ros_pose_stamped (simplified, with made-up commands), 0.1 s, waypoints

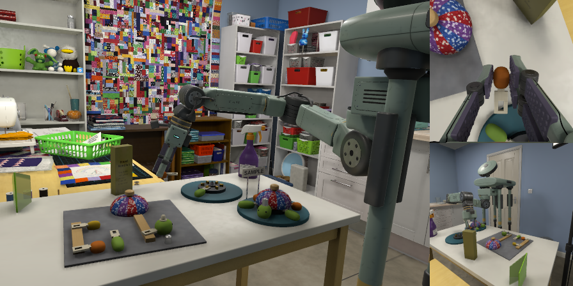R 691 348 92, 14 33 -93, 92 -38 0, 21. Base. Camera -240 722 365, 84 -51 -18, -51 -86 5
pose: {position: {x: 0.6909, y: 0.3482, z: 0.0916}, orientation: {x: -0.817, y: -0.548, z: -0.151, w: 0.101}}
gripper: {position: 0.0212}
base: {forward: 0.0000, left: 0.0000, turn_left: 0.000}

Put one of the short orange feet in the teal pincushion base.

pose: {position: {x: 0.7142, y: 0.2567, z: 0.0798}, orientation: {x: -0.849, y: -0.498, z: -0.152, w: 0.092}}
gripper: {position: 0.0189}
base: {forward: 0.0001, left: 0.0001, turn_left: 0.000}
